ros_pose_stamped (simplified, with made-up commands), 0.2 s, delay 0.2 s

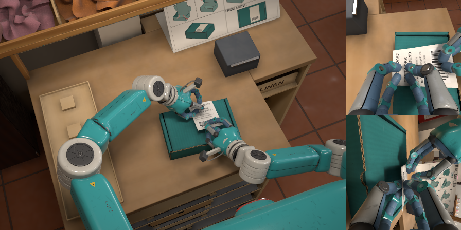R 446 -18 102, 87 20 -45, 43 -74 51, 4, tips 0 -8 123, 8 0 122, 0 9 122, -8 0 123. L 521 -6 96, -6 -63 -77, -75 -48 45, 15, tips 0 13 123, 14 0 123, 0 -15 123, -14 0 123. Base. Camera -1 225 1168, 43 -13 -89, -33 -94 -2
right_pose: {position: {x: 0.4459, y: -0.0176, z: 0.1018}, orientation: {x: 0.777, y: 0.346, z: 0.516, w: 0.102}}
right_gripper: {position: 0.0042}
right_thumb: {thumb_x: 0.0000, thumb_y: -0.0082, thumb_z: 0.1234}
right_index: {index_x: 0.0077, index_y: 0.0000, index_z: 0.1225}
right_middle: {middle_x: 0.0000, middle_y: 0.0094, middle_z: 0.1218}
right_ring: {ring_x: -0.0083, ring_y: 0.0000, ring_z: 0.1234}
left_pose: {position: {x: 0.5213, y: -0.0056, z: 0.0964}, orientation: {x: 0.853, y: -0.398, z: 0.116, w: 0.318}}
left_gripper: {position: 0.0146}
left_thumb: {thumb_x: 0.0000, thumb_y: 0.0135, thumb_z: 0.1234}
left_index: {index_x: 0.0137, index_y: 0.0000, index_z: 0.1229}
left_middle: {middle_x: 0.0000, middle_y: -0.0145, middle_z: 0.1233}
left_ring: {ring_x: -0.0144, ring_y: 0.0000, ring_z: 0.1234}
base: {forward: 0.0000, left: 0.0000, turn_left: 0.000}

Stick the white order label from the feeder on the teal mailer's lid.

right_pose: {position: {x: 0.4460, y: -0.0178, z: 0.1017}, orientation: {x: 0.778, y: 0.346, z: 0.515, w: 0.101}}
right_gripper: {position: 0.0000}
right_thumb: {thumb_x: 0.0000, thumb_y: -0.0059, thumb_z: 0.1227}
right_index: {index_x: 0.0059, index_y: 0.0000, index_z: 0.1212}
right_middle: {middle_x: 0.0000, middle_y: 0.0080, middle_z: 0.1211}
right_ring: {ring_x: -0.0062, ring_y: 0.0000, ring_z: 0.1232}
left_pose: {position: {x: 0.5194, y: -0.0245, z: 0.0774}, orientation: {x: 0.853, y: -0.398, z: 0.116, w: 0.317}}
left_gripper: {position: 0.0144}
left_index: {index_x: 0.0140, index_y: 0.0000, index_z: 0.1230}
left_middle: {middle_x: 0.0000, middle_y: -0.0138, middle_z: 0.1231}
left_ring: {ring_x: -0.0145, ring_y: 0.0000, ring_z: 0.1233}
base: {forward: -0.0002, left: 0.0000, turn_left: 0.000}
